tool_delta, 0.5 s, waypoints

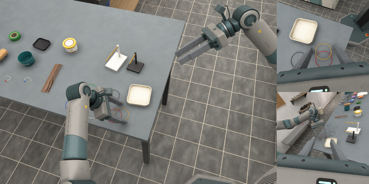R 128 670 550, -85 45 -28, -6 45 89, 60. L -115 896 429, 49 87 11, 23 0 -97, 83. Camera 916, -4 86 51, 100 5 0

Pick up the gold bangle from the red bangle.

R500500500 L496500505500499500481
